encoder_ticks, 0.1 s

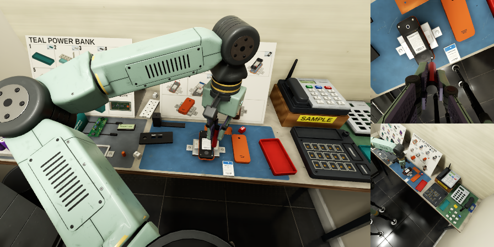R joints -57 106 67 124 63 99 134, 577 -60 948, 0 0 -100, -45 -89 0, 12. Torso joints 588. Base. Head 4 45. Camera 237 5 1320, 70 5 -71, 6 -100 0
1405,3257,2809,3454,2770,3178,3578,12,588,0,0,2048,2090,2562

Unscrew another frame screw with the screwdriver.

1403,3255,2814,3458,2774,3172,3589,0,588,0,0,2048,2089,2562
